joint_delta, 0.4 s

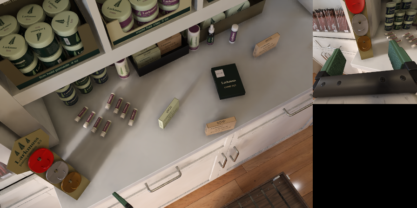R joints -52 109 84 52 -58 -39 -128, 505 567 1123, 94 33 -7, 33 -94 3, 94. Camera 291 435 2041, 43 -15 -89, -46 -88 -8

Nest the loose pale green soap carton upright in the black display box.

R510502500501510478510497
